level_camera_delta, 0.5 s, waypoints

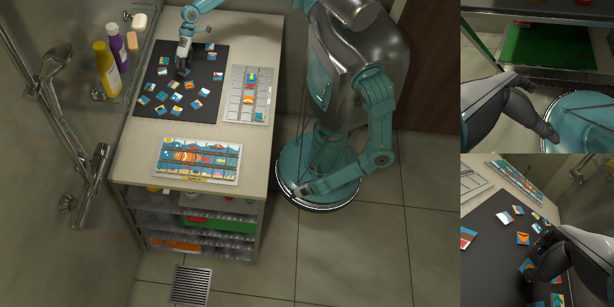R -199 1356 1335, 1 100 0, -40 0 -92, 44, tips 15 17 124, 22 76 126, 4 76 125. L 335 1747 939, 24 75 62, 82 -50 29, 96, tips 15 12 123, 21 -106 124, 4 -106 125. Base. Camera 2219, 0 84 54, 100 0 0

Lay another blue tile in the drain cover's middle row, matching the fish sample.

R486519511500521501501t500500500i500499500m500500500 B500500500
